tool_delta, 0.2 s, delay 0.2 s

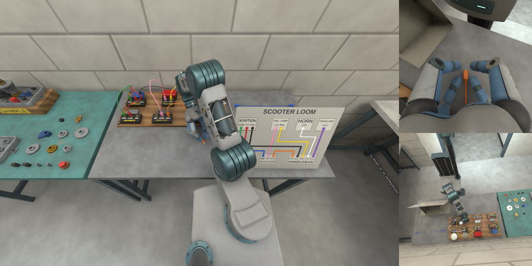R 14 645 410, 33 68 -66, -85 52 11, 33, tips 0 -26 157, 26 0 157, 0 26 158, -26 0 158. Base. Head 2 56. Camera 1536, 0 83 56, 100 0 0

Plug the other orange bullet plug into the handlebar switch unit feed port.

R495507512501498499499t500501500i499500500m500499500r501500500 B500500500
